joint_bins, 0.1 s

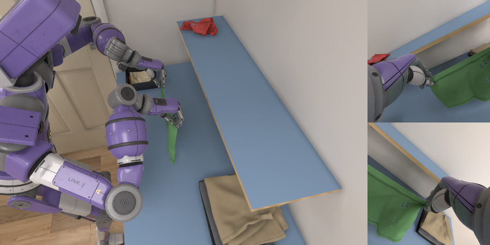R joints 82 33 -54 131 25 -105 60, 493 -74 1060, 26 -4 -97, 96 7 25, 0, tips 13 39 125, 20 49 125, 4 47 126, -13 47 121. L joints 96 60 -70 136 43 -80 81, 476 143 1049, 19 -16 -97, -98 -6 -18, 0, tips 16 -44 125, 23 -55 127, 3 -49 127, -13 -47 122. Torso joints 452. Base. Camera 416 -625 1700, 13 64 -76, 97 -23 -3

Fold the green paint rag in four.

128 128 128 128 128 128 128 0 128 128 128 128 128 128 128 128 128 128 128 128 128 128 128 128 128 128 128 0 128 128 128 128 128 128 128 128 128 128 128 128 128 128 128 128
